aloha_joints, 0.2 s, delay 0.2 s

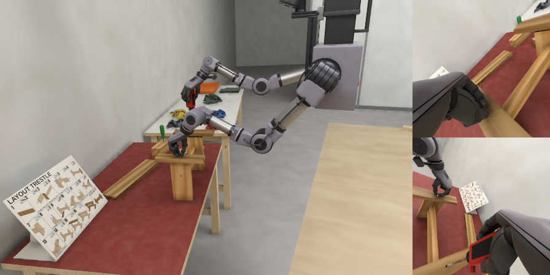R joints 67 -14 53 18 -85 -44, 734 -44 440, 16 -1 -99, 54 84 8, 31, tips -7 19 121, 22 61 123, 5 70 124, -13 77 122, -32 65 110. L joints 33 1 81 3 -78 -3, 652 268 255, 0 -1 -100, -100 5 0, 4, tips 15 -37 124, 21 -56 125, 5 -56 125, -11 -40 66, -27 -38 60. Torso joints 578. Base. Camera -30 1371 801, 41 -85 -34, -91 -42 -6
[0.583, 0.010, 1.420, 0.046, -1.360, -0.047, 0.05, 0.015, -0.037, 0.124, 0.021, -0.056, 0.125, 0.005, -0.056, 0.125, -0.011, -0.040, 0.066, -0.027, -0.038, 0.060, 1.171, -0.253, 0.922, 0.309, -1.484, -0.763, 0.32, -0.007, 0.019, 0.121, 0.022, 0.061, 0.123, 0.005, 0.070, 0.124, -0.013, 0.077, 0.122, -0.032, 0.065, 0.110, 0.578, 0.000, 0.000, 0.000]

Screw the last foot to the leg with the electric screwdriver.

[0.581, 0.009, 1.421, 0.045, -1.359, -0.047, 0.05, 0.015, -0.036, 0.124, 0.021, -0.057, 0.125, 0.005, -0.056, 0.125, -0.011, -0.040, 0.066, -0.027, -0.038, 0.060, 1.172, -0.253, 0.926, 0.310, -1.492, -0.760, 0.17, 0.011, 0.067, 0.104, 0.020, 0.040, 0.112, 0.005, 0.055, 0.119, -0.011, 0.071, 0.121, -0.025, 0.067, 0.110, 0.577, 0.000, 0.000, 0.000]
